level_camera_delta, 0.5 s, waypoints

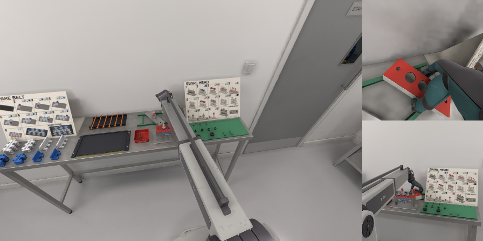R -68 744 875, -16 99 -3, 72 14 68, 64, tips 15 9 122, 24 88 123, 6 89 123, -9 31 78, -18 32 70. Base. Head -12 43. Camera 786, 0 68 73, 100 0 0

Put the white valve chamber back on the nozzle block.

R500506500500500500499t500501500i500499500m500496500r500500500l500500501 B500500500
